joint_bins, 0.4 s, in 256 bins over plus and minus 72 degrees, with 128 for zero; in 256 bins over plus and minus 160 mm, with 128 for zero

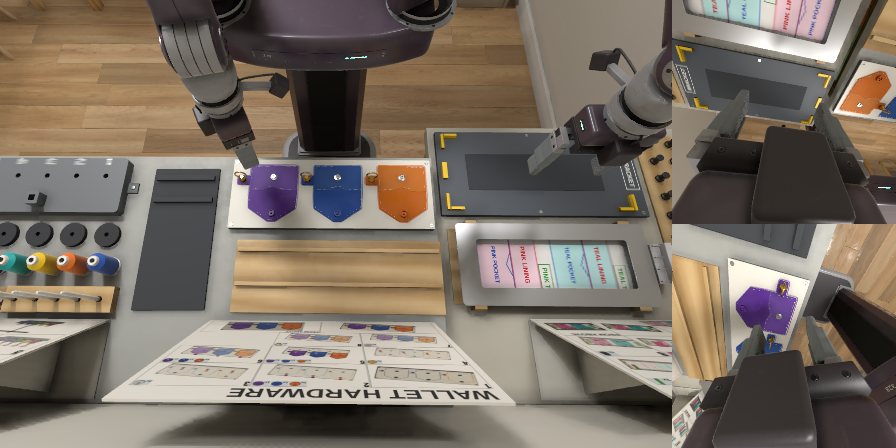R joints -12 4 26 125 0 24 78, 322 -131 134, 1 0 -100, -91 -42 -1, 60. L joints 35 17 22 96 0 46 -35, 378 412 177, 0 0 -100, 0 -100 0, 94. Torso joints 748. Base. Camera 654 41 682, -32 -1 -95, -1 100 0

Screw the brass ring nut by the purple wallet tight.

110 121 121 128 128 143 86 162 128 128 128 128 128 128 128 255 128 128 128 128
